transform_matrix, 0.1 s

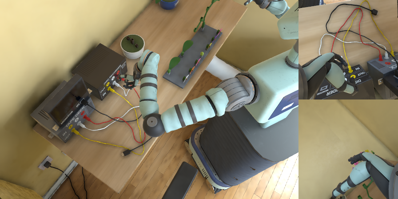R 489 -127 325, 7 99 12, 98 -9 19, 81, tips 13 -10 103, 18 89 104, 3 90 105. L 395 557 152, 40 86 -31, 24 24 94, 24, tips 13 -14 91, 13 -65 91, 6 -37 62. Base. Camera -211 701 1182, 41 -20 -89, -44 -90 0
right matrix: -0.195 0.978 0.067 0.489 -0.103 -0.088 0.991 -0.127 0.975 0.187 0.118 0.325; gripper: 0.081; thumb: 0.013 -0.010 0.103; index: 0.018 0.089 0.104; middle: 0.003 0.090 0.105
left matrix: -0.887 0.237 0.396 0.395 0.448 0.235 0.862 0.557 0.111 0.943 -0.315 0.152; gripper: 0.024; thumb: 0.013 -0.014 0.091; index: 0.013 -0.065 0.091; middle: 0.006 -0.037 0.062
base: 0.000 0.000 0.000

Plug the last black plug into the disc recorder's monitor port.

right matrix: -0.196 0.978 0.067 0.489 -0.104 -0.088 0.991 -0.127 0.975 0.187 0.119 0.325
left matrix: -0.832 0.380 0.405 0.374 0.502 0.203 0.840 0.561 0.237 0.902 -0.360 0.137; gripper: 0.025; index: 0.013 -0.065 0.092
